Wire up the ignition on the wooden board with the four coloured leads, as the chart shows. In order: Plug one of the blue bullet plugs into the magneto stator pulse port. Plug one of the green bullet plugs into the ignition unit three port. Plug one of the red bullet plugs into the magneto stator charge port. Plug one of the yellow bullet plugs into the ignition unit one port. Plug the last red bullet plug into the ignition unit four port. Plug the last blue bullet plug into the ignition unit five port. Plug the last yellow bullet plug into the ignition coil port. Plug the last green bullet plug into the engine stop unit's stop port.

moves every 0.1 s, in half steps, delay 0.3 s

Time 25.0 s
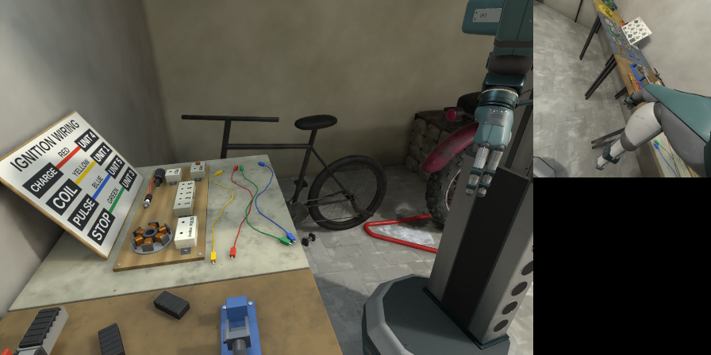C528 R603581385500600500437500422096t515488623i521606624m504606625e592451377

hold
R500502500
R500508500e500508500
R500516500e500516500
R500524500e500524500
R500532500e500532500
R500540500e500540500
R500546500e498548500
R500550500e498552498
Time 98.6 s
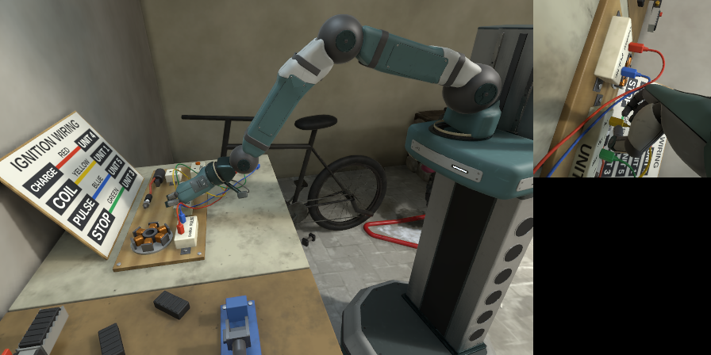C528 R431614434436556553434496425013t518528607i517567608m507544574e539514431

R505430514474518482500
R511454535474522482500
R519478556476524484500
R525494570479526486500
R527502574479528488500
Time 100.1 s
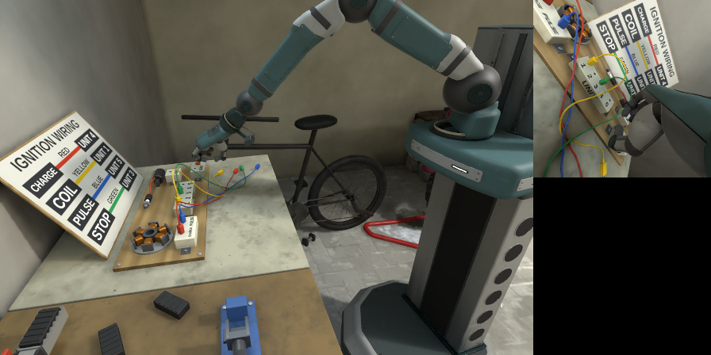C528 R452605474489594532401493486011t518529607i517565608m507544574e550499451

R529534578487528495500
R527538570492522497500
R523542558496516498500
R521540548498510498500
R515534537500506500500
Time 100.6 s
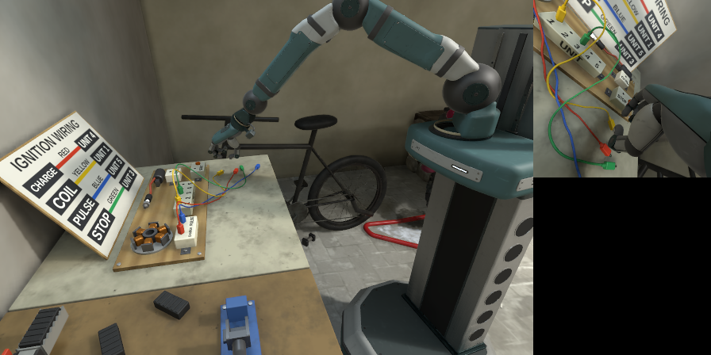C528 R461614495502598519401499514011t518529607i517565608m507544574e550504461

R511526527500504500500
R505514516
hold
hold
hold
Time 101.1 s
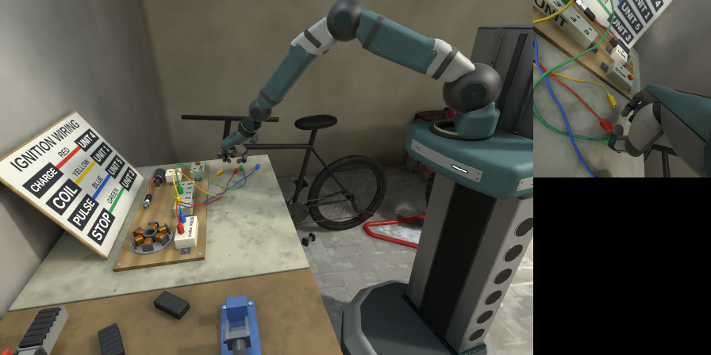C528 R465623505504599517402500522011t518529607i517565608m507544574e549510466

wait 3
R501508494502496500500
R501518488504492500500
R501526488504492500500
R499530490504494500500
R499530494502496500500
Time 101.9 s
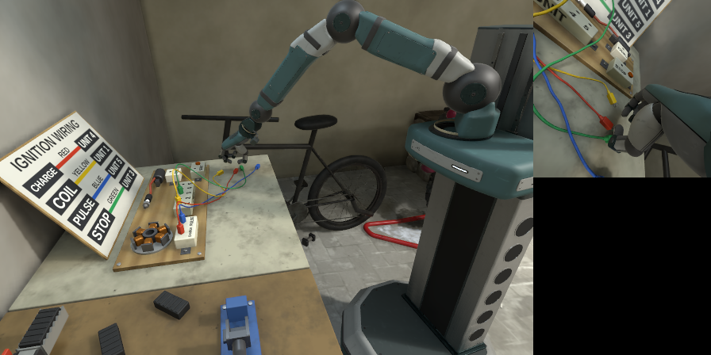C528 R465625505504598518402500520011t518529607i517565608m507544574e548510466

R500522498t500504500i501495500
R500512500
R502506500
R500504500502498500500t500502498i500497498m500500499
R500502500506494501500t500501500i499500500m499500500
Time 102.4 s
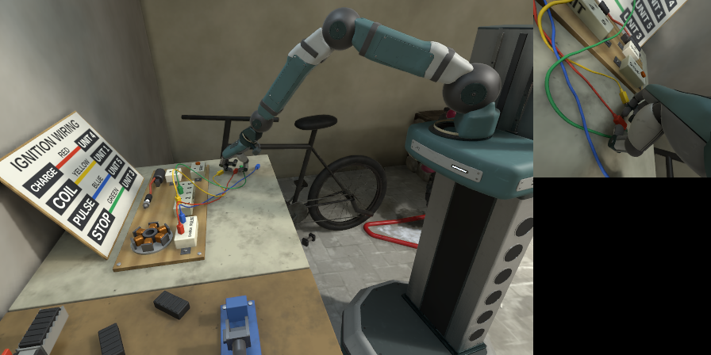C528 R465631503503598521401500516008t518531607i518563608m507544574e546514466

R500500498512486501500t500500499i500497499m500500499
R500498498516482501500t500504498i501494498m500500497
R500500498522476502500t500505497i501493497
R500500498526474502500t501503499i501495499m500500497
R500500498528472501500t500502499i500497499m500500497
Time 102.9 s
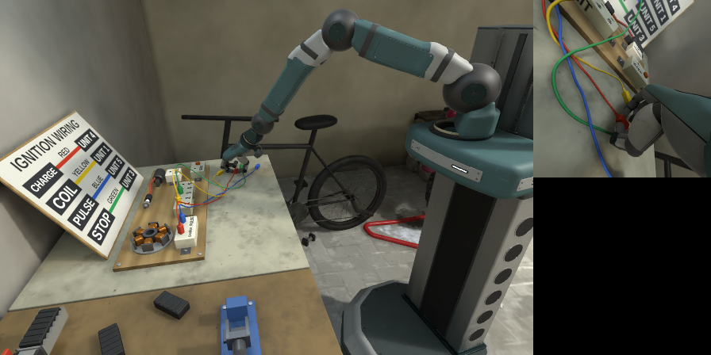C528 R465632503501596527400499509003t518533606i518559607m506544574e546514466

R500502498528474501500t500502500m500500497
R502502498524478502500t500501500i501498500m500500497
R502502498520482500500
R500502500516486501500i500498500m500500501
R500502500510492501500t500502499i500496498
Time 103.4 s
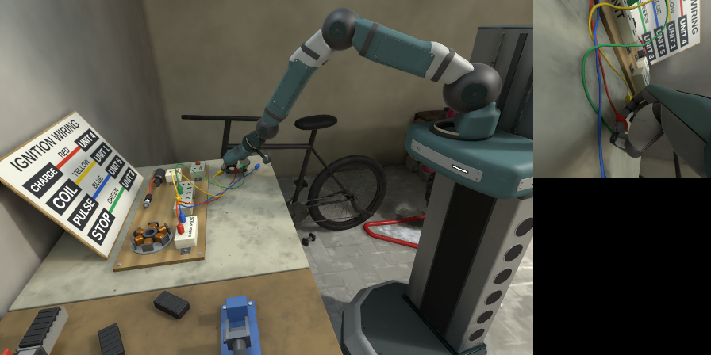C528 R464631503491587548401498485002t518534606i518558607m507544568e546514465

R500502500504496500500t500508496i501491495
Rt501514493i503486492m500500499
Rt502518490i504483489m500500497
hold
Ri504482489m500500497
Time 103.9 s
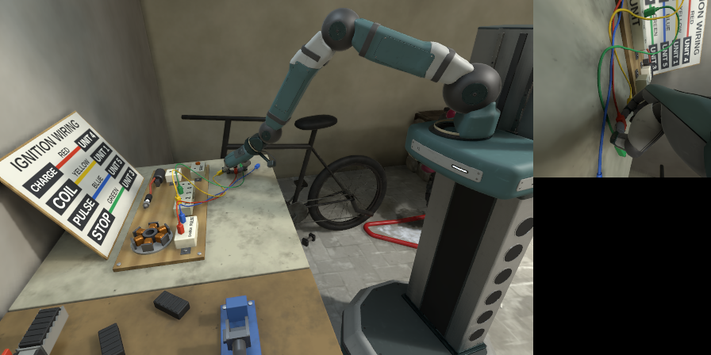C528 R464631504486582556403500476002t518534606i518558608m507544569e546514464

R500502500m500500497
Rt502519489m500501498
R500494500496504500500
R500486502490508499500
R500470502484514497500
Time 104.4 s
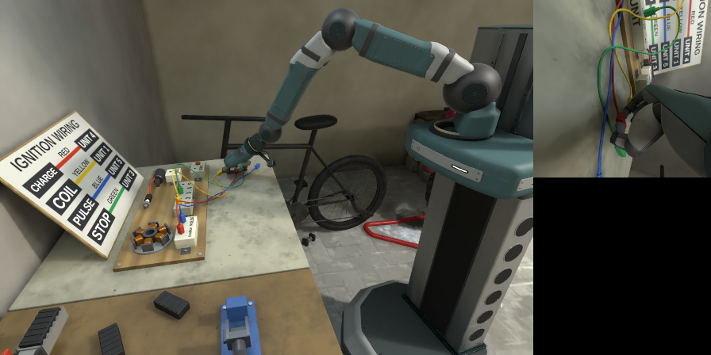C528 R464631503486582556403500476002t518534606i518557608m507544564e546514464

R500458502478520496500
R498454500474524498500
R494454497472526499500
R489460491472526503500
R487464487474526504500
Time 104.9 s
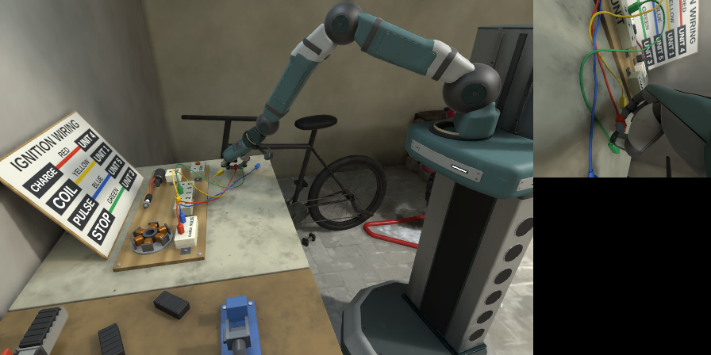C528 R465625503494589545401499488002t518534607i518557608m507545564e549508464

R484468483474526506500
R484468481475528508500
R484470481475528508500
R484468481474526506500
R484468481476526506500
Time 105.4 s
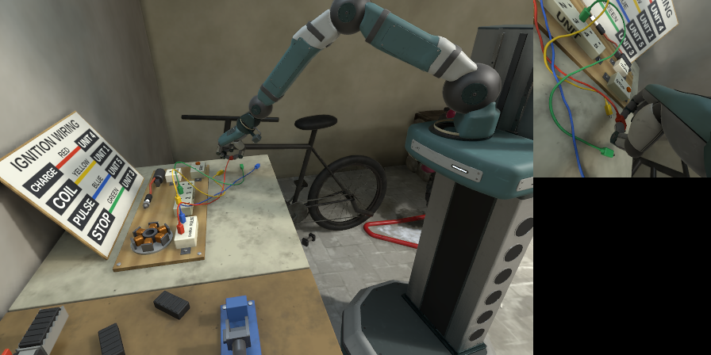C528 R462615499499597522401496514002t518534607i518557608m507545564e551503462

R484470481477528508500
R484470481475528508500
R482470480474528506500
R480474476477526508500
R477478472477526512500
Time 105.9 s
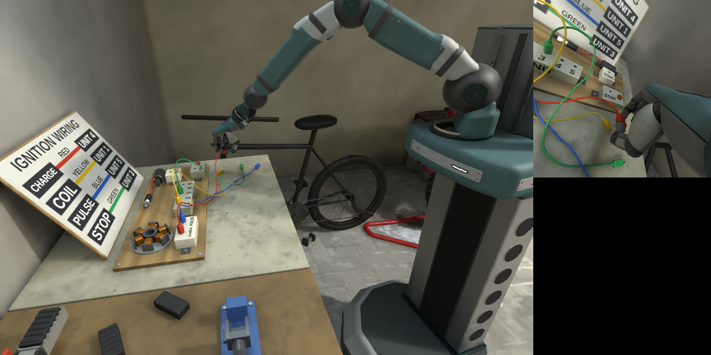C528 R457607494495600500408495540002t518534607i518557608m507545564e552500460

R473484466477526516500
R470490463480524520500
R466496457480520524500
R464500455480520524500
R464502453478518524500
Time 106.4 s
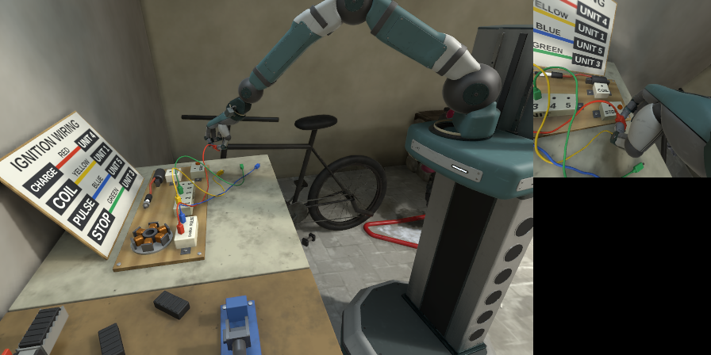C528 R451601485481596481421497562002t518534607i518557608m507545564e552499456

R464502453478516526500
R462502455478516526500
R462502455476516524500
R464502455474514525500
R466506455474512525500
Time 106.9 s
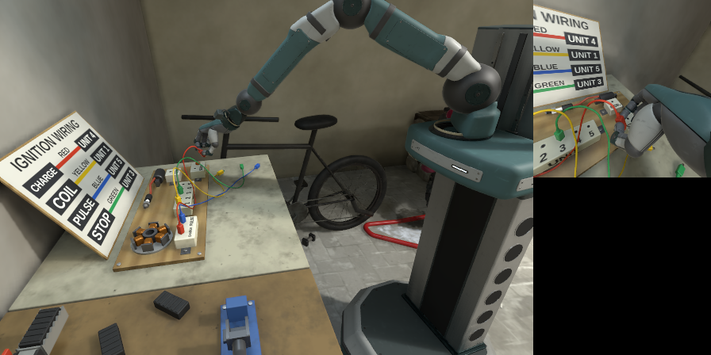C528 R440600473456584469434494575002t518534607i518557608m507545564e548502452

R468520461478510524500
R471536467482508524500
R477546474488504521500
R486550481494502517500
R491542487495500514500
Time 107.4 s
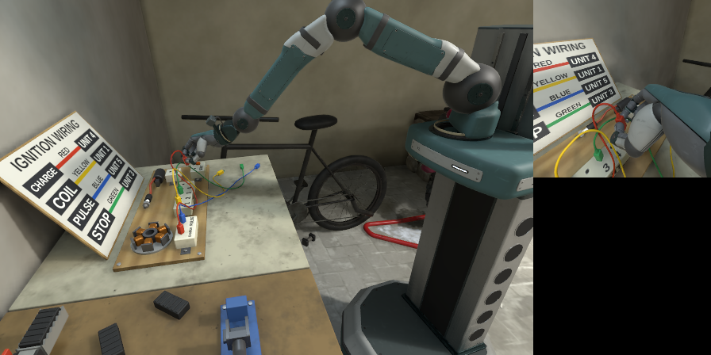C528 R430602462435564459445498583002t518534607i518557608m507545564e542512448

R493532493497500510500
R496518496499500506500
R500506500
hold
hold
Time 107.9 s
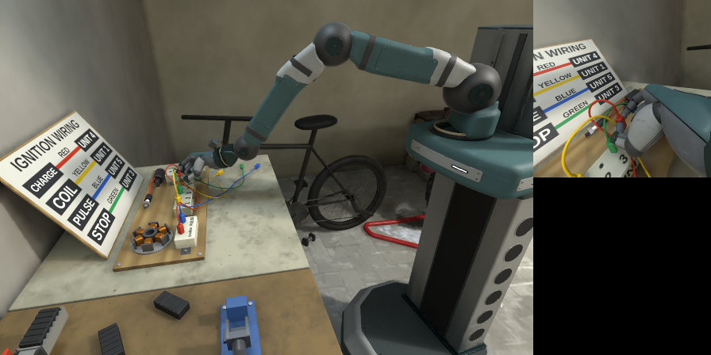C528 R426613457427553456446496584002t518534607i518557608m507545564e537523447

hold
R500506500500500504500
R500510500503500506500
R498514502
R498514502500500502500
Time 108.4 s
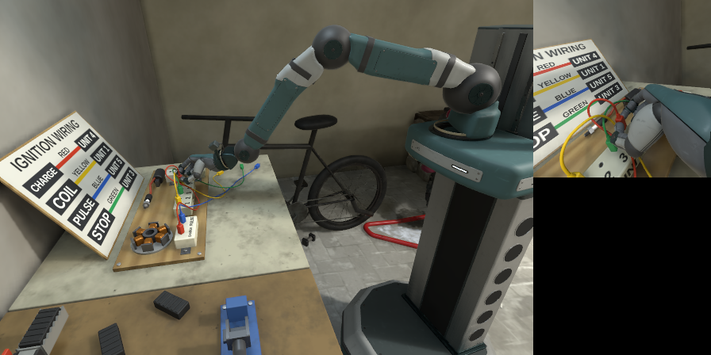C528 R426613457427552456446495584002t518534607i518557608m507545564e537523447

R500514500
R500514500498500500500
R502516500
R504518500
R504520500
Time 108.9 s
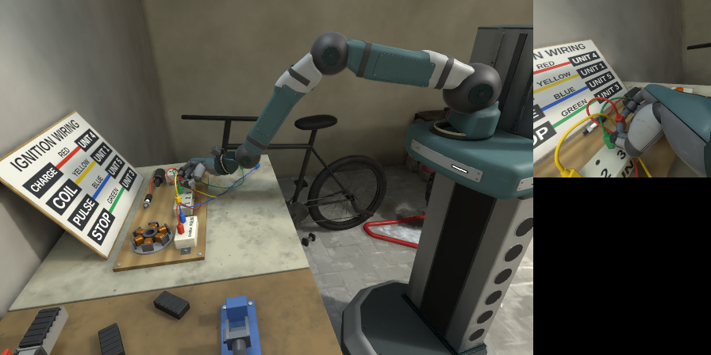C528 R426616458425550457447493584002t518534607i518557608m507545564e536527448

R504522500500500498500
R502522498
R502522498
hold
hold
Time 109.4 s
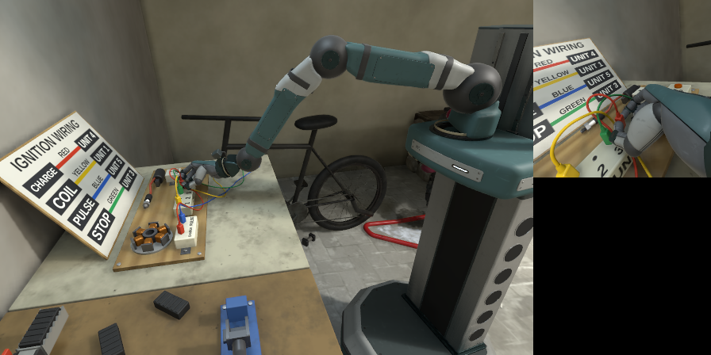C528 R426618458425550457447493584002t520534607i518557608m507545564e536529448

R500508498m500500499
R498500498t499514492i503487492m500500502
R498500500t498504497i501498497m500499507
R498500502t497497499i499506499
R505496506t498494501i499508500
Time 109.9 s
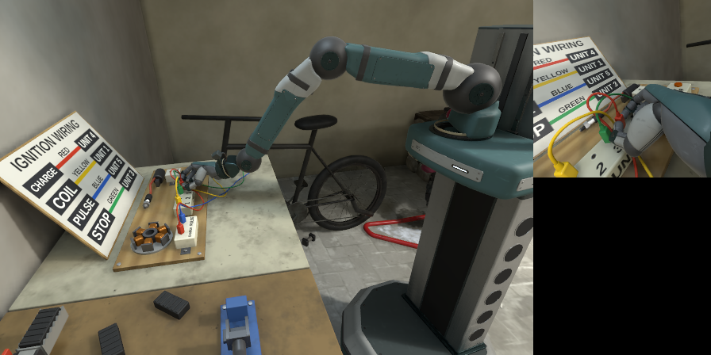C528 R426619458425550457447494584002t520534607i518557608m507545564e536528448

R513492511500502500500t498493502i499508501m500500502
R521482514t498495501i499504500m500500502
R523472514500502500500t499498500i500501500m500500504
R519458510508498495500t500501499i500499500
R515448507515494489500
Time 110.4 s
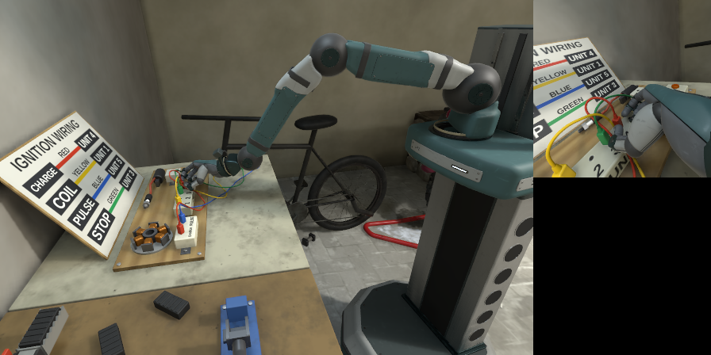C528 R428617460425550457448494585012t517527607i517566608m507544571e537525449

R506440503523490484500
R502438502526486481500
R507444505528486479500
R517456514528486479500
R532474525528486477500
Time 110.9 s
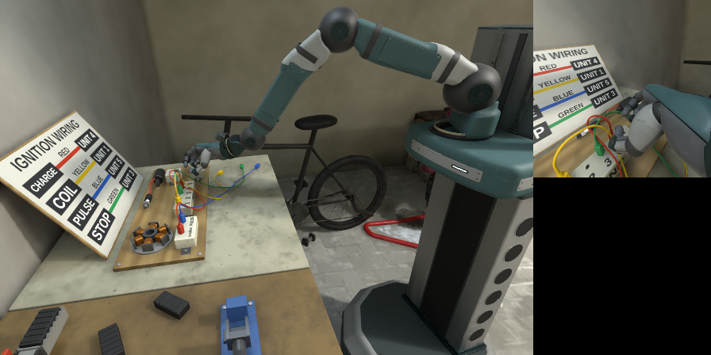C528 R432603462433564462442487580011t517528606i517565608m507544574e543510449

R546490536528488477500
R550500540528486477500
R552502541528486475500
R554506543526486475500
R559510549526486475500
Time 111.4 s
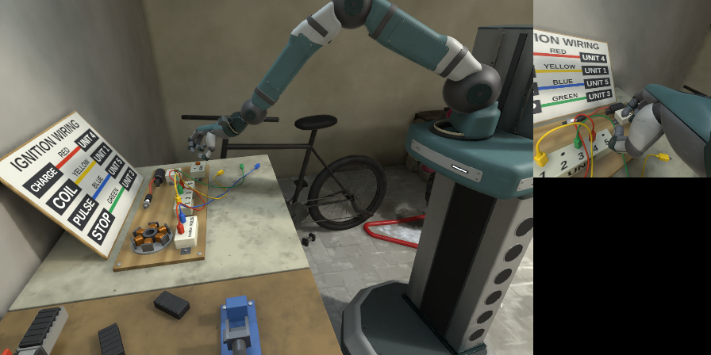C528 R442598470452584475429480567011t517528606i517565608m507544574e550499451

R565520552524486476500
R570528558524486474500
R572532560524484474500
R574534561521484472500
R576534561519484472500
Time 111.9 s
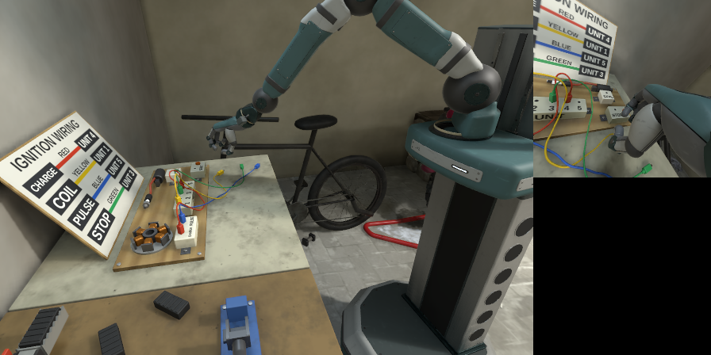C528 R459603483476597491417484553011t517528606i517565608m507544574e555494456

R574534561520482474500
R568536558516486478500
R561540551508492483500
R550544542505500489500
R539544533502504496500
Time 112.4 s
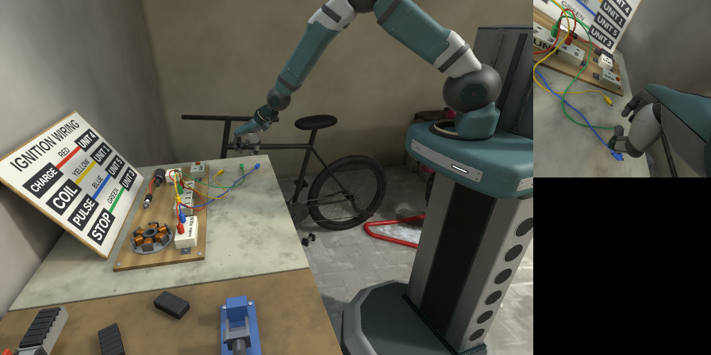C528 R480612500499600508407496537011t517528606i517565608m507544574e559493463

R528536525500506498500
R522526520
R513514511500502500500
hold
R502502502
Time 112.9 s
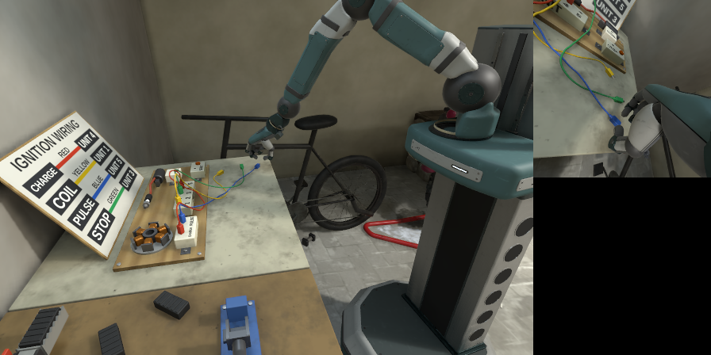C528 R490622508504599509408500539011t517528606i517565608m507544574e559497469

hold
hold
hold
R486506505
R475516510
R473526513
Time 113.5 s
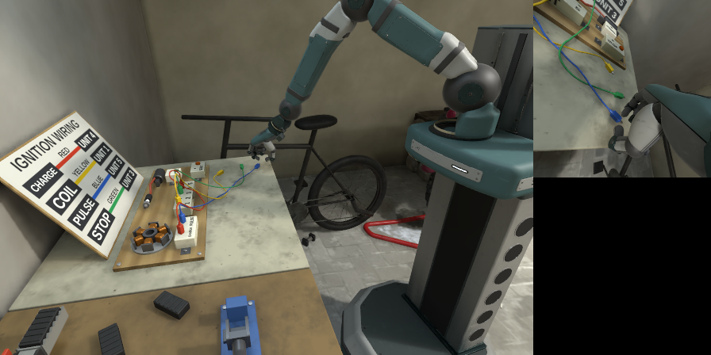C528 R491623508504599510408500540011t517528606i517565608m507544574e559498469

R477532510
R486528505
R496522500t501505500i501496500
R500514500
R500506500
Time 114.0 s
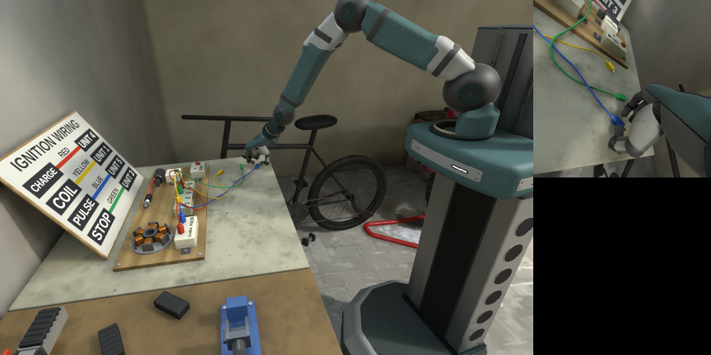C528 R485630511504599509408500540011t517528606i517565608m507544574e554505472

R500502500502496500500t500502498i500496498m500500499
R500500498506494499500t500501500i500499500m499500500
R500500498508488499500t500501499i500496499m500500499
R500500498512484497500t500504498i501494497m500500497
R500500500516478497500i501494497
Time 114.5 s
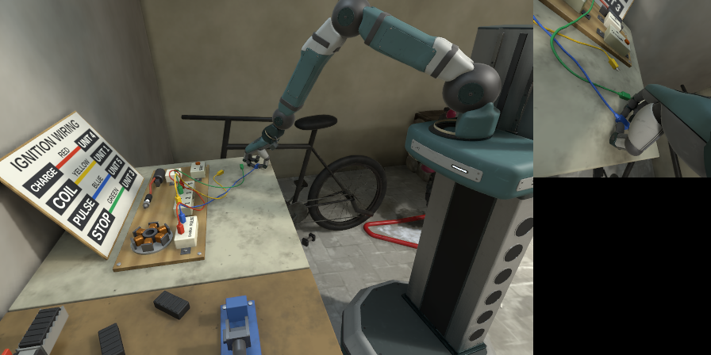C528 R485632511504599511407500537004t518533606i518560607m506544574e554507472

R498500500520476496500i501496499m500500497
R500500498522474496500t500502500i500497500m500500497
R500502498522474496500t500501500i500498500m500500497
R500500498524474496500t501500500m500500497
R500502498524474498500t500499500i500499499
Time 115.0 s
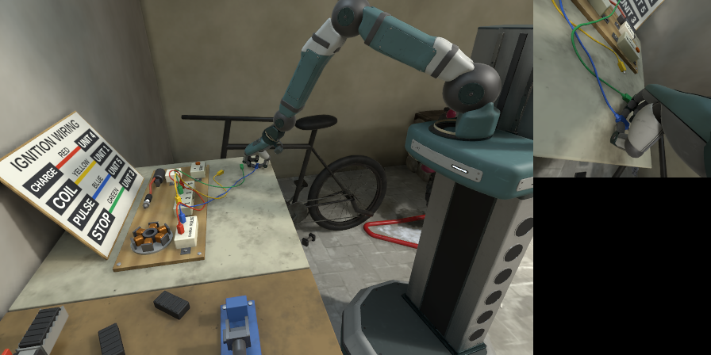C528 R484632511503596527402498518002t518534605i519558607m506544570e553507471

R502502498524476498500m500500501
R502502498524478500500i500499500m500500502
R500500498522480500500m500500503
R500500498518484500500m500500503
R500502500512490501500i500499500
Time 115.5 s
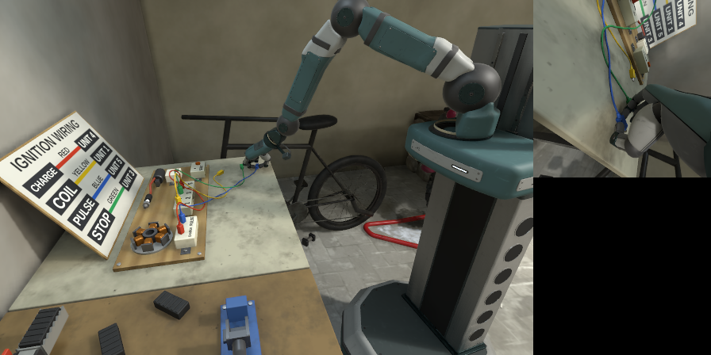C528 R484631512496588548400499495003t518533606i518559607m507544568e552507470

R500502500508494501500t500501500i500498499m500500502
Rt500507497i501493496m499500500
Rt501513494i502488493m500500498
Rt502517490i503484490m500500497
Rm500500497
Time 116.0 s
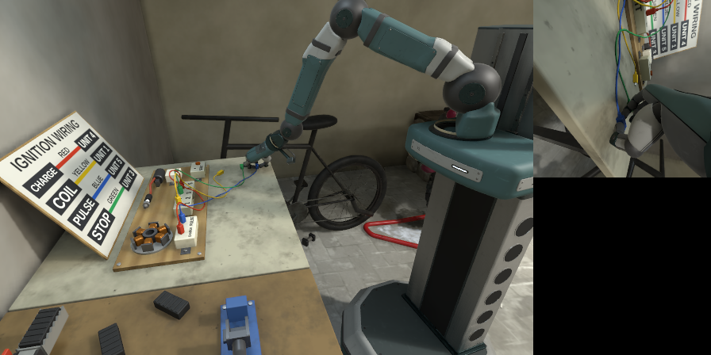C528 R484631512491582557401499486002t518533606i518558607m506543571e552508470

Rt502518490m500500497
Ri503484490m500500497
Rm500500497
Rm500500497
R500494500496502498500
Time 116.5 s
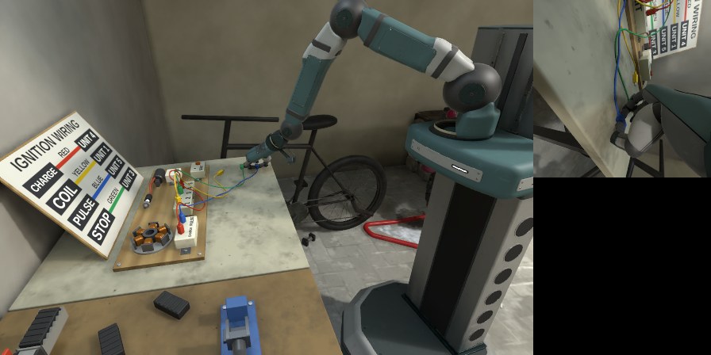C528 R484631512491582557401499486002t518534606i519558607m506544567e552508470

R500484502492506499500
R500470502484514499500m500501499
R500458502476520500500
R496452500472524501500
R492452497472526501500
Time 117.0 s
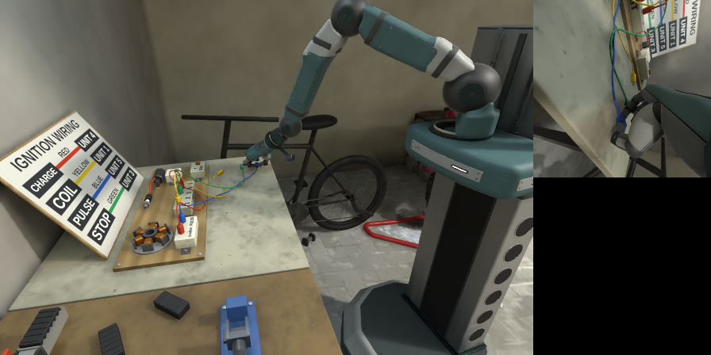C528 R484628512495586551400499491002t517534606i518558607m506544564e553505469

R485458489472526505500
R476462484473528509500
R472464481473528509500
R472466479475528508500
R472466479475526510500
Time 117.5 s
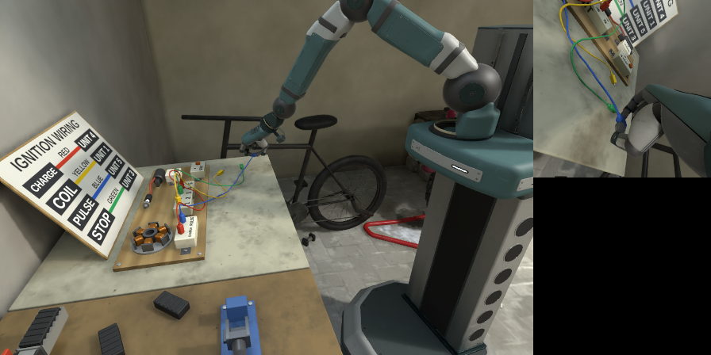C528 R481617509501596529401497516002t517534606i518558607m506545563e558497467

R472466479475528510500
R472466479475528510500
R472468479475528508500
R470468477475528510500
R468470475475528510500
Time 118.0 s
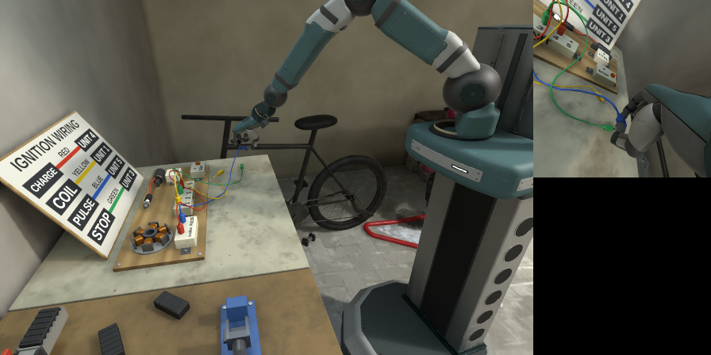C528 R474608502497600505409495542002t517534606i518558607m506545563e559494463

R459476470477526514500
R450484462478524518500
R446492455478522522500
R439498451480520526500
R437500450481518528500
